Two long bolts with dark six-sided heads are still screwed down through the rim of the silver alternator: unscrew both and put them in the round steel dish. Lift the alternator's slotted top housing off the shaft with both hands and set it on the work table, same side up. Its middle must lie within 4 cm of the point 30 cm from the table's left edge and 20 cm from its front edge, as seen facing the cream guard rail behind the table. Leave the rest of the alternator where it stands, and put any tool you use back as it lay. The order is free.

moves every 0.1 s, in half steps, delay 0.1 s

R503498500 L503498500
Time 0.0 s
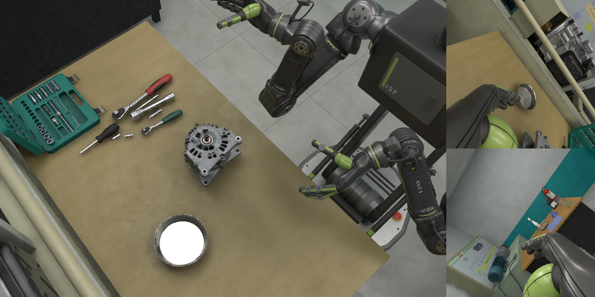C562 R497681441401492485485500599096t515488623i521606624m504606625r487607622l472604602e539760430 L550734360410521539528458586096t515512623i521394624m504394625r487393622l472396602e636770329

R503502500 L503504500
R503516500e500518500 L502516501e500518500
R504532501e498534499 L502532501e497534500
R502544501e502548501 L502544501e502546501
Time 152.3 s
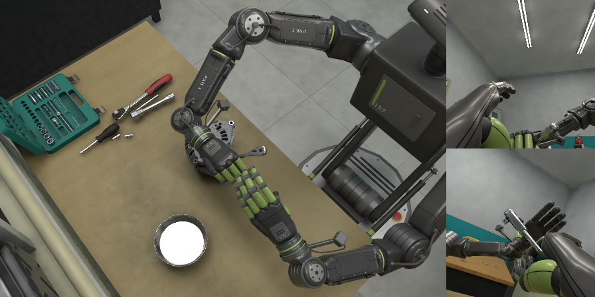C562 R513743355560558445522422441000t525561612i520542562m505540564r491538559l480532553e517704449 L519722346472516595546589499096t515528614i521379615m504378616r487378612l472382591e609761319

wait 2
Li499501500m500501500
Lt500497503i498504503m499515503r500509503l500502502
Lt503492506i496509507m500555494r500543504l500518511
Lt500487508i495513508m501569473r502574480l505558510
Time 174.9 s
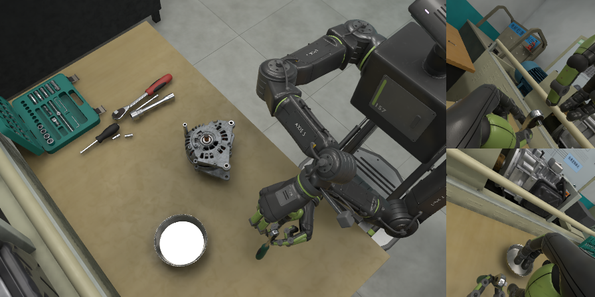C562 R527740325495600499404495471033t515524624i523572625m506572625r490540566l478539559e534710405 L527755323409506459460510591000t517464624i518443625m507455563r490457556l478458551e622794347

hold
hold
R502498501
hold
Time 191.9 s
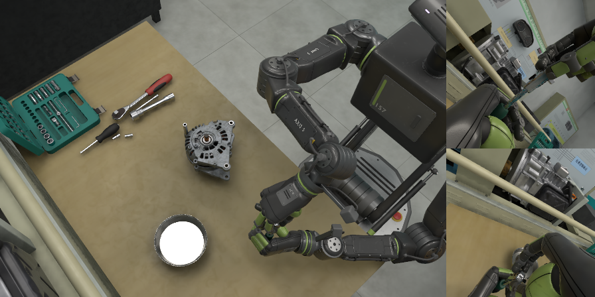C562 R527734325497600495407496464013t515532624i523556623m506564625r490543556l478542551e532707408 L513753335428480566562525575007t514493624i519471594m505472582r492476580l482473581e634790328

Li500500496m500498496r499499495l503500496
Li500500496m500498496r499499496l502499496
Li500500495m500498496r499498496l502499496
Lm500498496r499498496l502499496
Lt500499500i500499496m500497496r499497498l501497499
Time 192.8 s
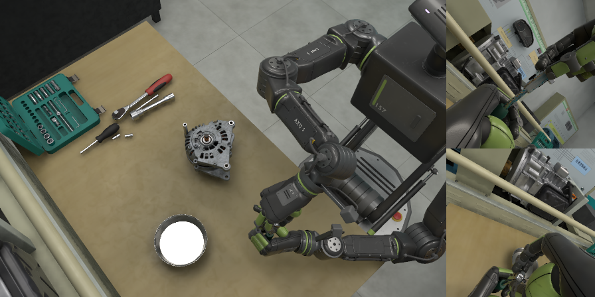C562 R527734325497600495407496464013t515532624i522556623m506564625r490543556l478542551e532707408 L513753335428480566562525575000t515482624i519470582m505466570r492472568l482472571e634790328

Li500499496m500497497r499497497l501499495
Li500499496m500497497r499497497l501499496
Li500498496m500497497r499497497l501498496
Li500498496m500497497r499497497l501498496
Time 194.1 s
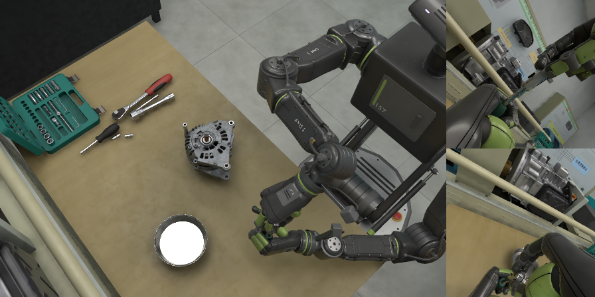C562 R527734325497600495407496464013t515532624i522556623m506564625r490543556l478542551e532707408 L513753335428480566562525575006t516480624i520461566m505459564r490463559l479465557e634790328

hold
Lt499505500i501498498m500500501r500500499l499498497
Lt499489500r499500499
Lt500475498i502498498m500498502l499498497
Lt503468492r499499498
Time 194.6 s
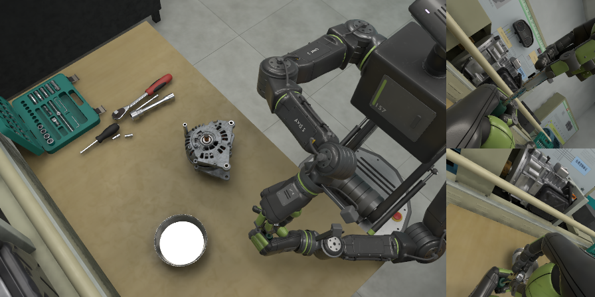C562 R527734325497600495407496464013t515532624i522556623m506564625r490543556l478542551e532707408 L513753335428480566561525575003t515477625i521458564m505460564r490463559l479464556e634790328

Lt505466486i501499498
Lt507469481i499499498m500501499r500498497
Lt506473479i498500498r500497497
Lt506477479i497500499l500497497
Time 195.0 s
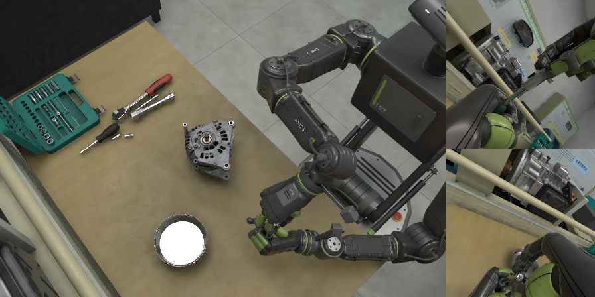C562 R527734325497600495407496464013t515532624i522556623m506564625r490543556l478542551e532707408 L513753335428480566561525575000t520438611i521457563m505459565r490463559l479464556e634790328

Li497501499r500497498
Rt497516495i500498500 Li497503500
Li498505499
hold
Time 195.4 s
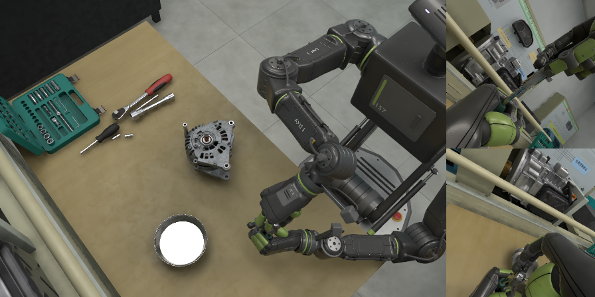C562 R527734325497600494407496464013t515532624i523556624m507564625r490543556l478542551e532707408 L513753335428480566561525575000t520434606i520456563m505460564r490462559l479464556e634790328

hold
Rt499508497i500500499m499493497
Rt500500499i500501500m500499500
Rt500498500i500502500m500502500
Rt500496500i500504501m501504500
Rt500490501i501513501m500510500r500499502l500499501
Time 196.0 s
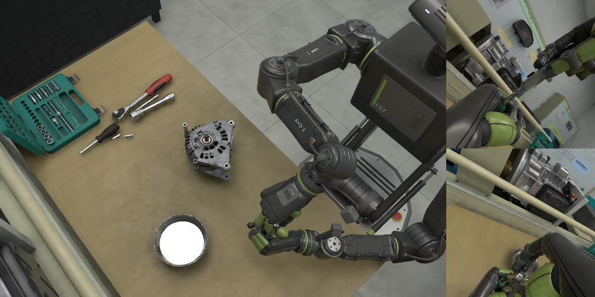C562 R527734325497600495407496464018t515530624i523559624m506567625r490543556l478542551e532707408 L513753335428480566561525575000t520435606i520457563m505460564r490462559l479464556e634790329

Rt500490501i500516501m500510500r500498506l501498505
Rt500493500i500516500m500504500r500499504l500499503
Ri500508500r500497504l501499505 Li501503500r500501500l498498498
Ri500500501m500498500r500499505l500499504 Li502505500
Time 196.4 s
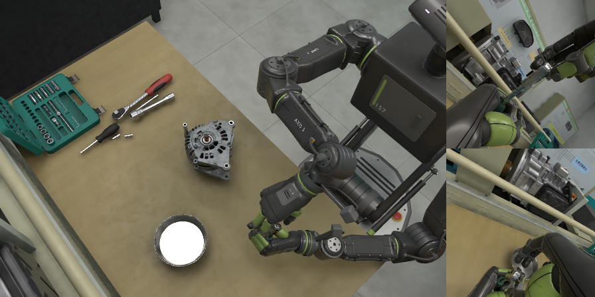C562 R527734325497600495407496464040t515520624i524577625m507574625r490541561l478540555e532707408 L513753335428480566562525575000t520435606i520457563m505460564r490462559l479464556e634790329

Li502505499r499502500l498498498
Ri500497500r500501503l500499502 Lr499500500l498498497
Li498505499r499499499l499498496
Rr500500501l501500501 Li496505499r500498499l501498496
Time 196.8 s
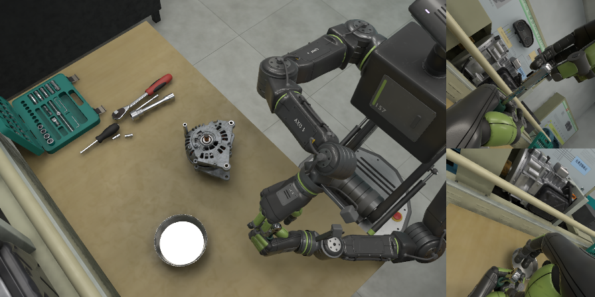C562 R527734325497600495407496464038t515520624i524573625m507573625r490540565l478539559e532707408 L513753335428480566562525575000t522435607i523457563m505460564r489463559l477464556e634790329

hold
hold
R502476501 Li499502501r501499499l500497498
R503456503 Li499504500
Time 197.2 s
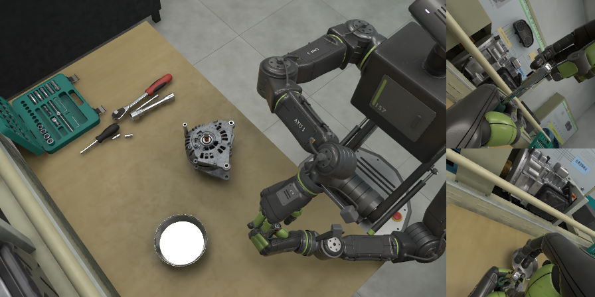C562 R527732325497600495407496464038t515520624i524573625m507573625r490540566l479539559e532706408 L513753335428480566562525575000t521435606i521457563m505460564r490463559l478464555e634790329

R503464503 Li499505499
Lr500498499
hold
R500498503 Li498505499r499498498
R497494510t500493500i500507500m500507500
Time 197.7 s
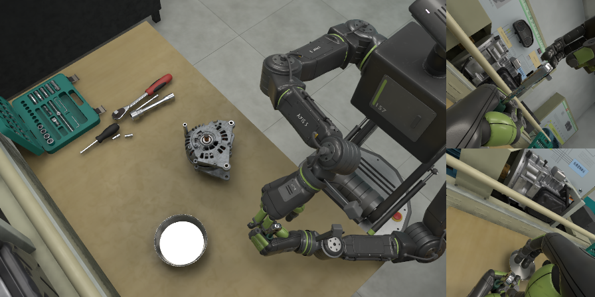C562 R527728325497600495407496464038t515520624i524573625m507573625r490540566l479539559e533704408 L513753335428480566562525575000t521435606i521457563m505460564r491462559l478463556e634790329

R476484542501506498500t500481500i500519500m500519500e482480537
R451474579500514497500t500474501i500528500m500529500e467470566
R439472597500518497500t500478500m500525500e460482578
R439484600501518496500t500485498i500511499e463486581
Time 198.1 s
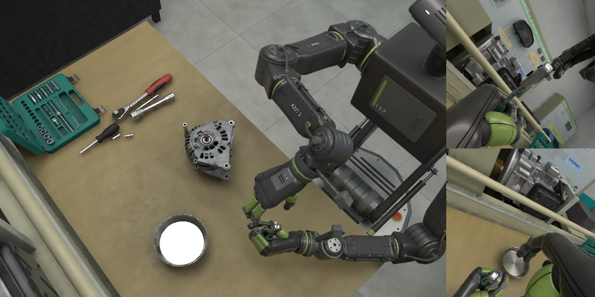C562 R520724336498600495404496471085t515498625i524598626m507597626r490540566l479539559e527700420 L513753335428479566562525575000t521435606i521457563m505460564r490462559l478463556e634790328

R440506596504520495500i500505499e468490580
R441524594504524495500e473490584
R443538593503526497500e474502579
R444540594503526497500e474520577
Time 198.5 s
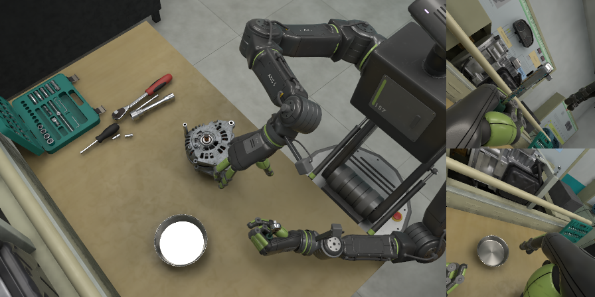C562 R507727357500600497401500487096t515488623i524604625m507606625r490540566l479539559e521698438 L513753335428480566562525575000t521435606i521457563m505460564r490462559l478463556e634790329

R444544594502524494500e477528572
R443544593502524494500e481528570
R447546591504526495500e485530565
R450550583503524497500e489532561
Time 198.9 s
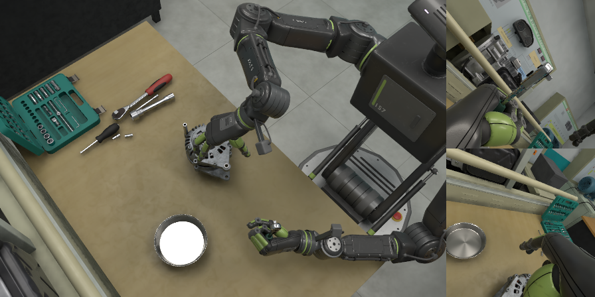C562 R495737377503600498400503505096t515488623i524604625m507606625r490540566l479539559e516704454 L513753335428480566562525575000t521435606i521457563m505460564r490462559l478463556e634790328

R458568567503520497500e491538552
R469586547501514498500e492540538
R478600531503510500500
R485600521503508500500
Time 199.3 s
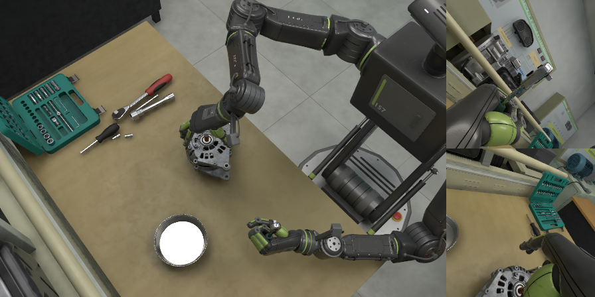C562 R487754390505600498402505518096t515488623i524604625m507606625r490540566l479539559e515713463 L513753335428480566562525575000t521435606i521457563m505460564r490462559l478463556e634790328

R494564511500506500500
R499520504
hold
hold
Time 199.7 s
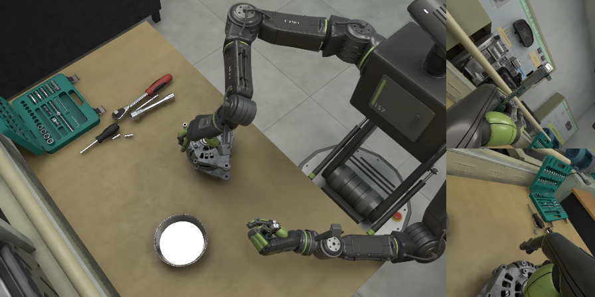C562 R485765392505600498403505522096t515488623i524604625m507606625r490540566l479539559e514717464 L513753335428480566562525575000t521435606i521457563m505460564r490462559l478463556e634790328

hold
hold
R504498498
R505498497
hold
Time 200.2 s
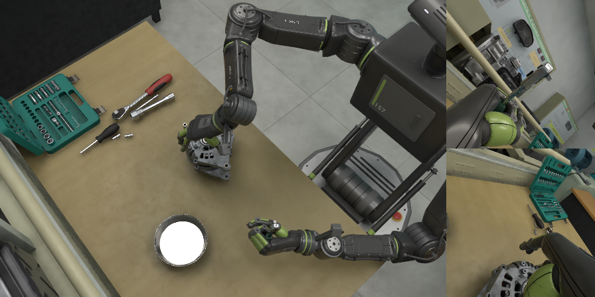C562 R485765392505600498403505522096t515488623i524604625m507606625r490540566l479539559e514717464 L513753335428480566562525575000t521435606i521457563m505460564r490462559l478463556e634790328

R503496500
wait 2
Rt500499500i500503499
Rt500493498i499510496m499505498r499500506l500500501
Rt500485492i499521488m499512493r498508527l500499515
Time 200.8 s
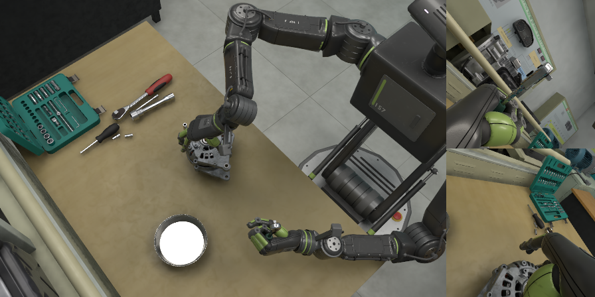C562 R485765392505600498403505522096t515487623i524606624m507606625r490540566l479539559e514717464 L513753335428480566562525575000t521435606i521457563m505460564r490462559l478463556e634790328

Rt502481487i498521485m498518488r496544547l497519540
Rt500483487i498515488m498518486r495578535l492561539
Rt499490491i499508491r498575511l488583509
Rt499494494i499503495m499507494r502543494l492561487
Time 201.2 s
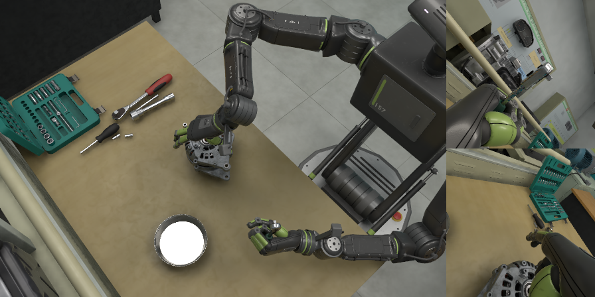C562 R485765392505600498403505522096t516467610i521628610m504626612r485598616l473578606e514717464 L513753335428480566562525575000t521435606i521457563m505460564r490462559l478463556e634790328

Ri500501498r502519491l499526483
Rm500501499r502510495l502508491
R503508500
R503526500
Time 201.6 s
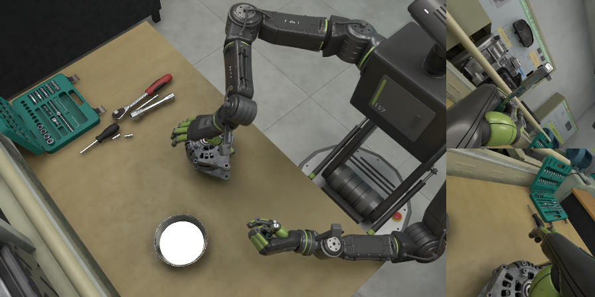C562 R485765392505600498403505522096t515464606i521630607m504630608r487630605l470622586e514718464 L513753335428480566562525575000t521435606i521457563m505460564r490462559l478463556e634790328

R503540500
R503544500
R503534500
R503516500
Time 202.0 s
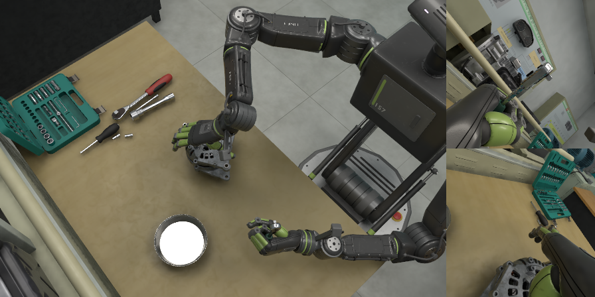C562 R485774392505600499403505522096t515464606i521630607m504630608r488631605l470623585e514722464 L513753335428480566562525575000t521435606i521457563m505460564r490462559l478463556e634790328

hold
hold
hold
R507500504
R513506506
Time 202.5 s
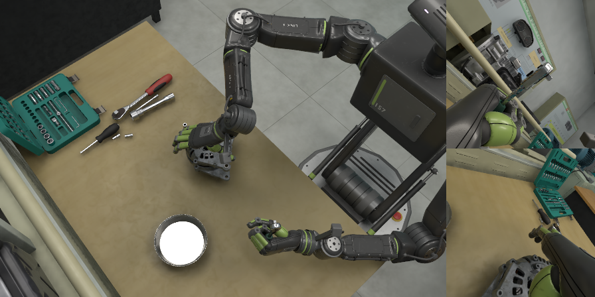C562 R485775392505600498403505522096t515464606i521630607m504630608r488631605l470623585e514722464 L513753335428480566562525575000t521435606i521457563m505460564r490462559l478463556e634790328

R513512506500498500500
R510514503
R506516502e500500497
R503516500
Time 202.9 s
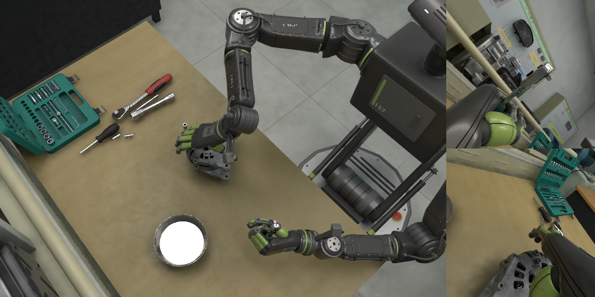C562 R487778393505600498402505521096t515464606i521630607m504630608r488631605l470623585e514723465 L513753335428480566562525575000t521435606i521457563m505460564r490462559l478463556e634790328

R503508500
R503502500
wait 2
R503498500
R503502500 L503496500
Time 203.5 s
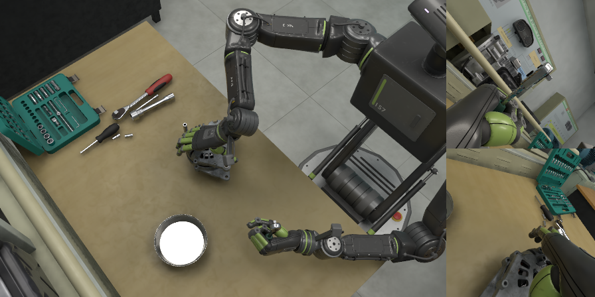C562 R487780393505600498402506521096t515464606i521630607m504630608r488631605l470623585e514723465 L513753335428480566562525575000t521435606i521457563m505460564r490462559l478463556e634790329

R503504500
R503506500
R503506500
hold
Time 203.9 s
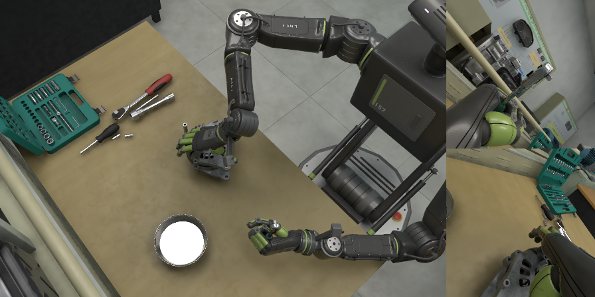C562 R488782393505600498402506521096t515463606i521630607m504630608r488631605l470623585e514724465 L513753335428480566562525575000t521435606i521457563m505460564r490462559l478463556e634790329

hold
R502500501502500501500i500494505m500494505r500493506l501497504
Ri500488510m500488510r500487510l502492509
Ri500488510m500488510r500487510
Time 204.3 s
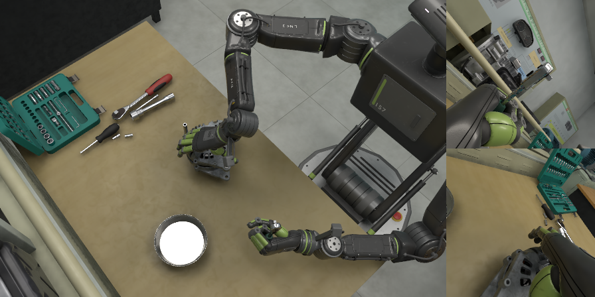C562 R487782393505600499402506521096t515463606i521624612m504625613r488626609l471620589e514724465 L513753335428480566562525575000t521435606i521457563m505460564r490462559l478463556e634790329

Ri500488509m500488509r500500499l501492508
R503502500i500487508m500488508l500497503
Rt500501501m500498501r499496502l500501500
Rt500505503i500499499m499501498r500499501l501499500
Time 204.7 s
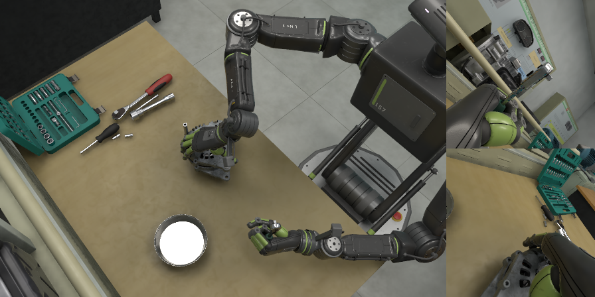C562 R487782393505600499402505521096t515463606i521609623m505616622r488625609l471616593e514724465 L513753335428480566562525575000t521435606i521457563m505460564r490462559l478463556e634790329

Rt500506504i500502497
Rm499500499r500498501l501500500
Rt500505504m499498500l500502499
Rt500504503i500501500l499501499
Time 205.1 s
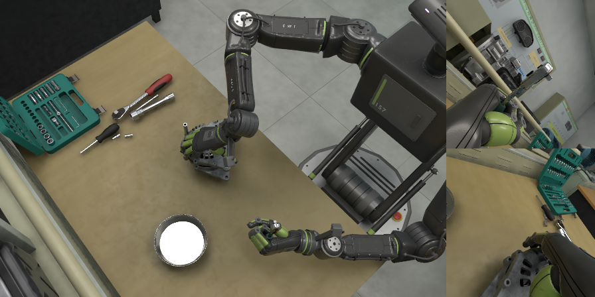C562 R488782393505600499402505520096t515465607i521611620m504618619r488626610l472617592e514724465 L513753335428480566562525575000t521435606i521457563m505460564r490462559l478463556e634790329

hold
Rt501503502l500499501
Rl500499501
R502502501501502498500
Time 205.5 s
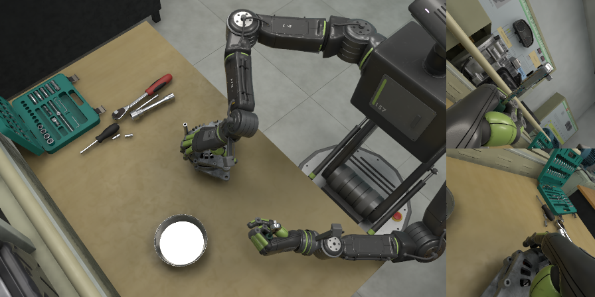C562 R487782393505600499402505520096t516465607i521612620m504617619r488625610l472617593e514724465 L513753335428480566562525575000t521435606i521457563m505460564r490462559l478463556e634790329

R503500500500502497500
R503500500498502496500
R504500501498500496500t499503502m500497501
R504500501499500494500
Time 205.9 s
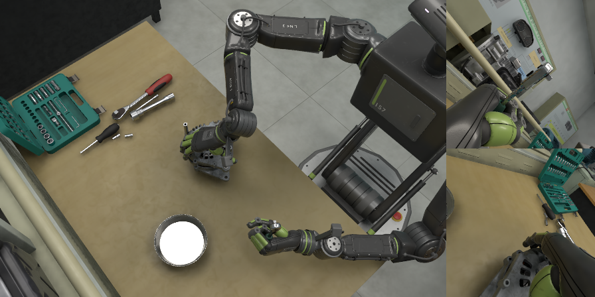C562 R487781393508600498402508521096t516466608i521612620m504617619r488625610l472616593e514724465 L513753335428480566562525575000t521435606i521457563m505460564r490462559l478463556e634790329

Rr499497501
R504500498t500501501
Ri500499500
Rr500499501
hold
R506500499498500499500
R507500501498496499500m499497501r500497501
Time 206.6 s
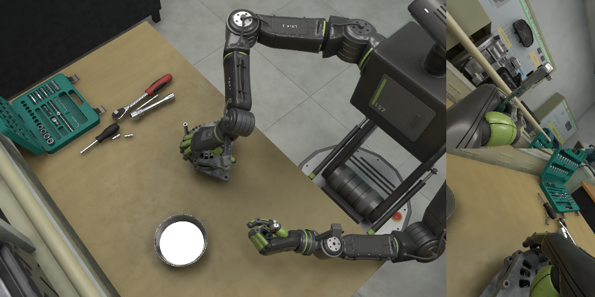C562 R487781393509600498403509521096t515467609i521610620m504616619r488625610l472616593e514724465 L513753335428480566562525575000t521435606i521457563m505460564r490462559l478463556e634790329

R512500502500490497500t501500500
R514500501501482498500
R517500501500478500500t500503502i500500501m500498501r500499500l500499501
R520500501500474500500t499504503i500499501
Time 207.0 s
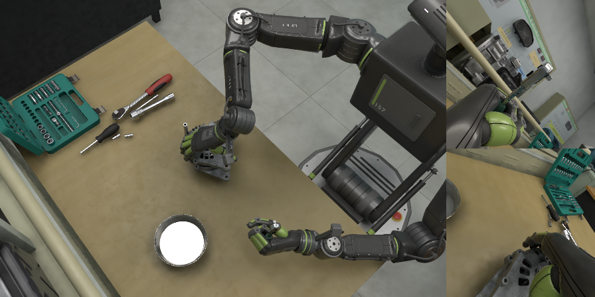C562 R488781393510599499401510511096t516467609i521611620m504616619r488624610l472616593e514724468 L513753335428480566562525575000t521435606i521457563m505460564r490462559l478463556e634790329

R522498502500470500500t499505503i500498501m500497501
R523498503500464500500t500504503i500497501m500495502r500499501
R522500505500462500500t500504502r500499500
R522500508500462500500t500502502r500499501
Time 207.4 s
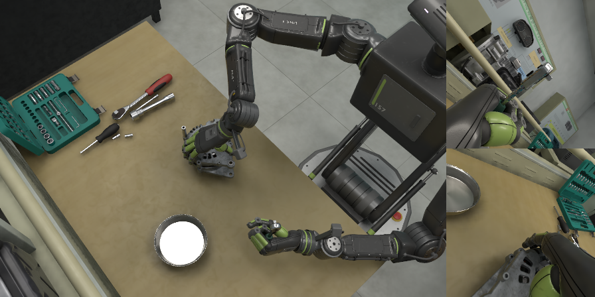C562 R492781394510600502401510487096t515471612i521608622m504616620r488625609l471617593e515724474 L513753335428480566562525575000t521435606i521457563m505460564r490462559l478463556e634790329

R521500509501464498500
R520500511501464498500t500501501i500498501m499495501e511494534
R520500511500462500500t500505503i500496503m499493503
R521498512500462500500t500507504i500494503m499491504r500498501
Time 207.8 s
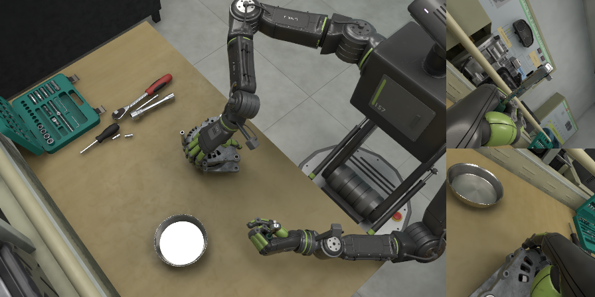C562 R495782395509600504408510461096t515474615i521607622m504616620r488625609l471617593e517724481 L513753335428480566562525575000t521435606i521457563m505460564r490462559l478463556e634790328

R517498511501470498500t500509505i500493503m500490504
Rt501511504i500491503m500486504r500498501
Rt500512504i500492502m499485504l500499501
R503498500500500500500r500497501
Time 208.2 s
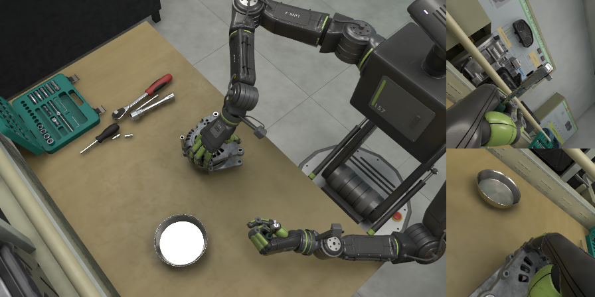C562 R497781397508600506417510445096t515481619i521601626m505614623r488625610l472616594e519724484 L513753335428480566562525575000t521435606i521457563m505460564r490462559l478463556e634790328

Rl500499501
Rr500498501
Ri500496501r500499501
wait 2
R503498503501498498500
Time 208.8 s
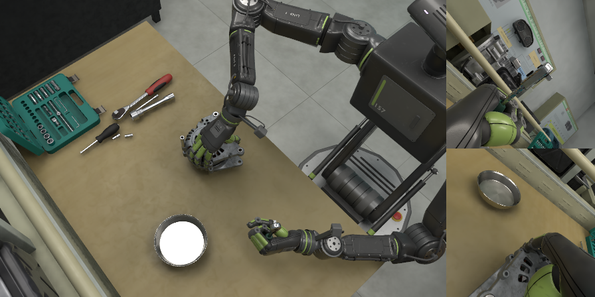C562 R497781396508600505417509445096t515482619i521600626m505613623r487624610l472615594e519725484 L513753335428480566562525575000t521435606i521457563m505460564r490462559l478463556e634790328

R506498505501492498500
R509498508500486500500i500494502r500497502l500498501
R511498509500480500500
R512498510503474500500
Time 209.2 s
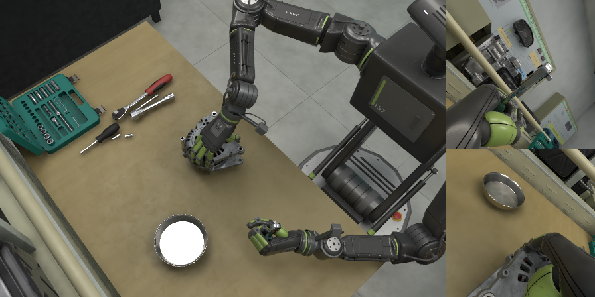C562 R497781397507600506423509437096t516482619i520601626m505613624r487623611l472614595e520725487 L513753335428480566562525575000t521435606i521457563m505460564r490462559l478463556e634790328

R513498513503470500500t498508502i501491502l500499501
R513498516500468500500
R512500517500466500500
R512498517503464500500
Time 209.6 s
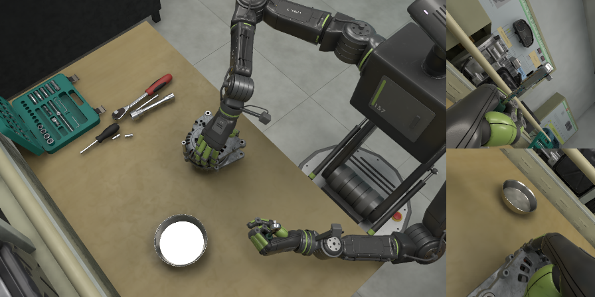C562 R499781400505600507440509420096t516483619i521600626m505613624r488623611l472614595e522726492 L513753335428480566562525575000t521435606i521457563m505460564r490462559l478463556e634790328

R510498519503462500500
R508500519501462498500
R508500519501464498500t497507502r500497502l500499501
R506500521503464500500
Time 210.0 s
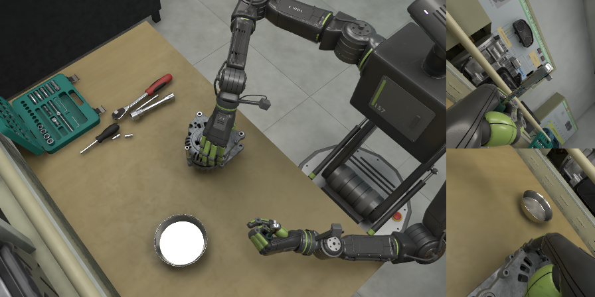C562 R501781403503600508465509407096t516483619i521600626m505613624r488623611l472614595e524727496 L513753335428480566562525575000t521435606i521457563m505460564r490462559l478463556e634790328

R504500521503464500500
R502500520503464500500
R501500521503464500500
R501500521503462500500
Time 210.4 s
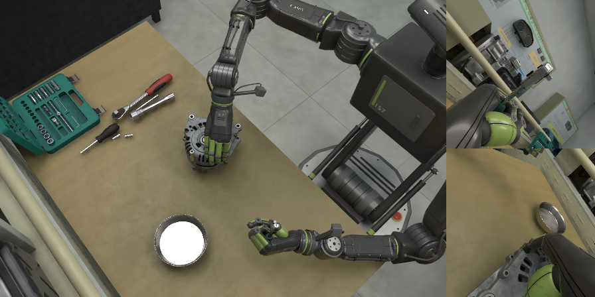C562 R501781407501600509492509401096t515482619i521600626m505613624r488623612l472614595e525727498 L513753335428480566562525575000t521435606i521457563m505460564r490462559l478463556e634790328

R498500522503462500500t498507502m498488502r500496502l500498502
R496500520503464500500e499494494
R496500520504464501500
R494502521504464501500
